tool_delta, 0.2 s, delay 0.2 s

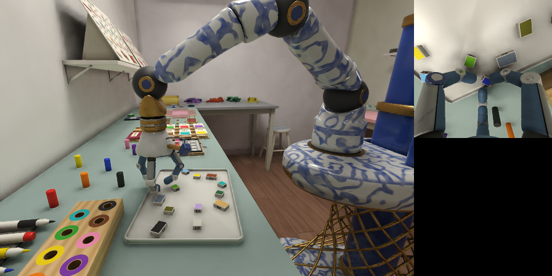R -124 261 448, 0 100 0, -87 0 -49, 26, tips 0 -21 132, 19 10 133, -19 10 133. Base. Camera 277, 0 29 96, 100 0 0

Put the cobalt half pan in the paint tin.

R499500506500500500489t500505500i495498500m506497500 B500500500
